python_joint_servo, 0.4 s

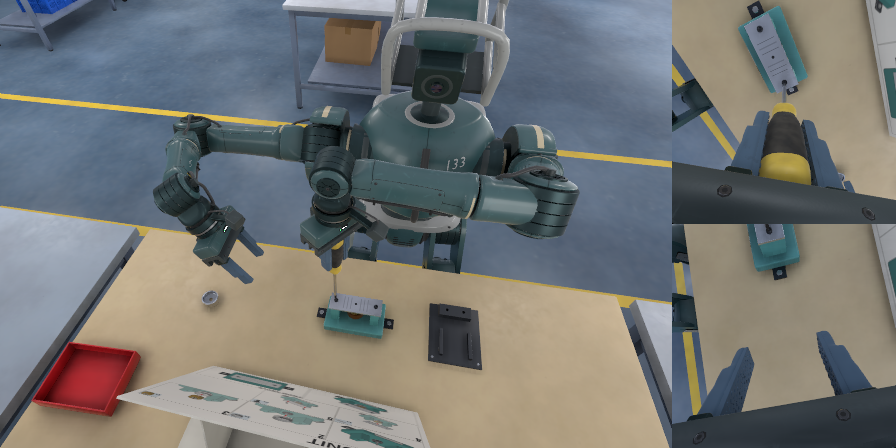R joints 132 93 -117 119 -58 90 120, 325 -321 148, 0 51 -86, 100 1 0, 60. L joints 117 -10 -87 79 -63 93 -37, 328 -146 215, -1 0 -100, 79 -61 -1, 29. Torso joints 333. Base. Camera 758 -59 790, -66 -13 -74, -18 98 -1
right.servo_j([2.310, 1.628, -2.045, 2.072, -1.006, 1.562, 2.089])
right.gripper.move(0.060)
left.servo_j([2.050, -0.180, -1.515, 1.382, -1.093, 1.623, -0.638])
left.gripper.move(0.029)
torso.move(0.333)
base.move(0.000, 0.000, 0.000)

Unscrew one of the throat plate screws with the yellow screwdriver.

right.servo_j([2.311, 1.627, -2.045, 2.072, -1.005, 1.563, 2.089])
left.servo_j([1.964, -0.186, -1.423, 1.391, -1.196, 1.708, -1.521])
left.gripper.move(0.000)
